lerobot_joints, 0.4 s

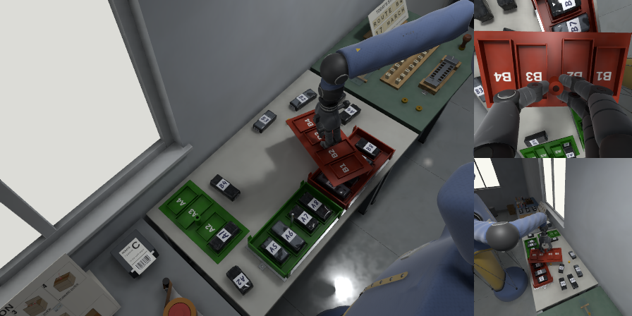R joints 112 50 -119 121 -75 6 -6, 634 -309 200, -3 -4 -100, -96 28 2, 13, tips 0 -17 176, 15 20 178, -15 17 177. Torso joints 752. Base. Camera 153 425 1402, 44 -31 -84, -64 -76 -6
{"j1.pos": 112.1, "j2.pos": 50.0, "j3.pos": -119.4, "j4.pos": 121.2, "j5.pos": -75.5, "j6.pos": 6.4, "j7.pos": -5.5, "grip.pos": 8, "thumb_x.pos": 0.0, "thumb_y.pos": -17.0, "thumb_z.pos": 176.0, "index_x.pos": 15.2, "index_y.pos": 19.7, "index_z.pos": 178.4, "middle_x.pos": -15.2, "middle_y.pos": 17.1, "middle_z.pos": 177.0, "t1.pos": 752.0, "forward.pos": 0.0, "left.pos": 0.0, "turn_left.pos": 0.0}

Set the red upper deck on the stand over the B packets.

{"j1.pos": 112.4, "j2.pos": 55.8, "j3.pos": -119.6, "j4.pos": 124.0, "j5.pos": -76.8, "j6.pos": 6.5, "j7.pos": 21.5, "grip.pos": 0, "thumb_x.pos": 0.0, "thumb_y.pos": 0.6, "thumb_z.pos": 168.2, "index_x.pos": 15.2, "index_y.pos": 2.5, "index_z.pos": 171.8, "middle_x.pos": -15.2, "middle_y.pos": 5.1, "middle_z.pos": 172.5, "t1.pos": 753.0, "forward.pos": 0.0, "left.pos": 0.0, "turn_left.pos": 0.0}
